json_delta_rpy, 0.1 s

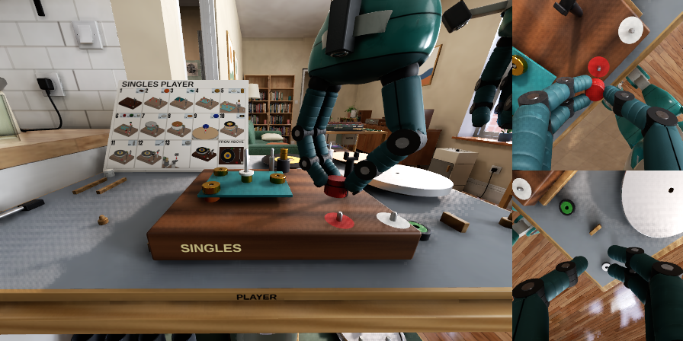R 415 -307 176, 0 1 -100, 80 -60 -1, 21, tips 0 -20 145, 12 19 147, -12 19 147. L 359 -88 117, 0 0 -100, -80 -61 0, 12, tips 0 14 145, 12 -14 146, -12 -15 146. Base. Head 0 19. Camera 192 0 178, 95 0 -32, 0 -100 0

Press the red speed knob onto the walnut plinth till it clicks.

{"left": {"position": {"x": 1.0, "y": -2.9, "z": -3.6}, "rotation": {"roll": 0.5, "pitch": -0.3, "yaw": -0.2}, "grip": 0.00}}
